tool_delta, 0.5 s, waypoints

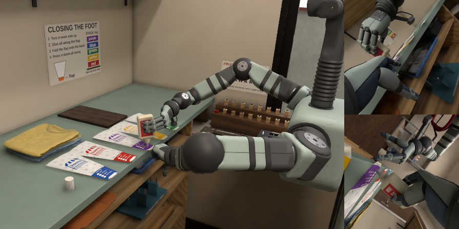R -75 452 1064, -92 28 -28, 29 -2 -96, 23, tips 12 18 105, 17 54 106, 4 53 106, -11 53 102. L -23 565 1016, -29 86 41, 48 50 -72, 60, tips 12 10 103, 13 -88 104, 5 -37 63, -9 -34 55. Base. Camera 1331, 2 35 94, 100 -4 0

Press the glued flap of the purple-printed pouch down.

R503500500500501500485t500515497i500492498m500496499r500499500 L498488486500500500500t500499500i500499500m500500500r500500500 B500500500
